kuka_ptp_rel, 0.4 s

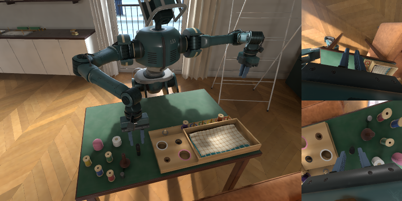R joints 101 42 -107 85 -89 73 44, 568 -240 96, 20 -1 -98, -1 -100 1, 36. L joints 109 93 -91 119 98 -106 -62, 320 424 184, 1 1 -100, 100 1 1, 16. Torso joints 288. Base. Camera 1037 -274 666, -78 16 -61, 23 97 -3

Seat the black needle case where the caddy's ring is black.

R: PTP_REL {A1 -1.74, A2 -0.24, A3 -0.44, A4 -0.25, A5 -1.14, A6 -1.69, A7 0.39}
